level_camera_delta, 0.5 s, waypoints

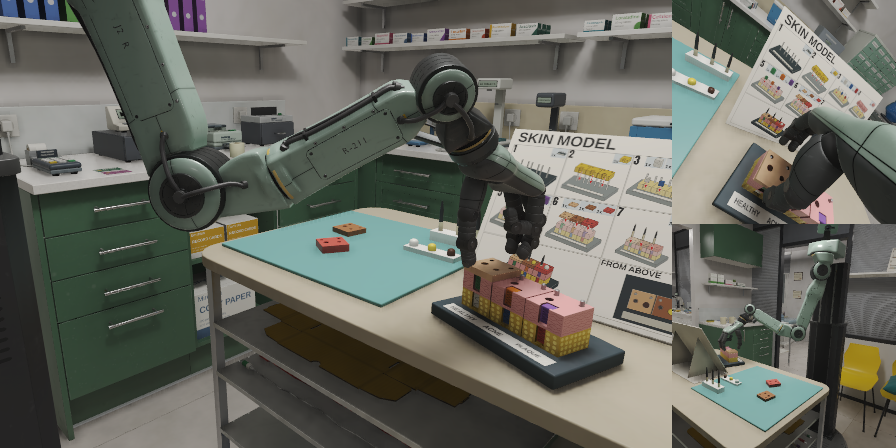R 234 234 706, 2 100 -1, 89 -1 46, 73, tips 20 9 149, 31 102 150, 8 102 150, -13 48 79. Base. Camera 347, 0 27 96, 100 -1 0

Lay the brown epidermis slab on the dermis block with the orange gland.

R418496680501491501501i500500500m500500500r500500500 B500500500
